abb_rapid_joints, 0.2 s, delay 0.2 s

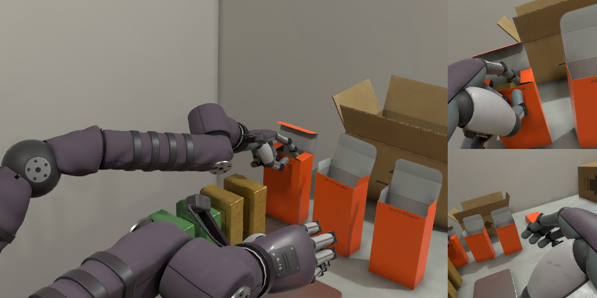R joints 3 -40 11 129 0 24 43, 431 -234 322, 52 61 -60, 83 -52 19, 114, tips 15 -24 137, 21 109 141, 4 109 141, -13 110 136, -28 111 118. L joints -14 47 3 62 -55 25 65, 875 75 150, 33 -30 -89, -93 -24 -27, 0, tips 24 -74 113, 22 -119 138, 5 -31 68, -9 -29 61, -18 -18 76. Torso joints 283. Camera -171 -693 841, 67 60 -44, 67 -74 1
T_ROB_R: MoveAbsJ [2.7,-39.8,10.5,129.1,-0.4,23.9,42.7], vmax, fine, tool0;
T_ROB_R: g_MoveTo 114.2;
T_ROB_R: Set_thumb [15.1,-24.4,137.4];
T_ROB_R: Set_index [21.1,109.2,140.6];
T_ROB_R: Set_middle [3.9,109.5,140.5];
T_ROB_R: Set_ring [-12.6,110.0,135.9];
T_ROB_R: Set_little [-28.1,111.1,118.2];
T_ROB_L: MoveAbsJ [-13.5,47.5,3.3,62.4,-55.1,25.0,64.6], vmax, fine, tool0;
T_ROB_L: g_MoveTo 0.0;
T_ROB_L: Set_thumb [23.6,-73.9,113.3];
T_ROB_L: Set_index [22.0,-119.1,137.7];
T_ROB_L: Set_middle [5.3,-31.1,67.6];
T_ROB_L: Set_ring [-8.7,-29.4,60.8];
T_ROB_L: Set_little [-18.0,-17.6,75.9];
Set_torso [282.7];

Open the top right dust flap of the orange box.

T_ROB_L: MoveAbsJ [-14.5,48.2,4.5,59.8,-54.6,27.6,63.7], vmax, fine, tool0;
T_ROB_L: Set_thumb [23.4,-73.8,113.3];
T_ROB_L: Set_index [21.6,-118.3,137.6];
T_ROB_L: Set_middle [5.4,-30.5,67.8];
T_ROB_L: Set_ring [-8.7,-29.5,60.7];
T_ROB_L: Set_little [-18.1,-19.3,70.1];
